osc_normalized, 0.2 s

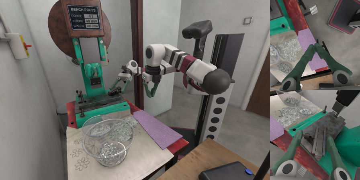R 548 271 103, 27 81 -52, 95 -32 0, 72. L 338 356 124, 8 -10 -99, -79 -61 0, 0. Camera 291 914 393, 20 -89 -40, -98 -21 -4

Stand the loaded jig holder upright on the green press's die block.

[-0.013, -0.044, 0.009, 0.009, -0.003, 0.001, -0.44, 0.000, 0.000, 0.000, 0.000, 0.000, 0.000, 1.00]
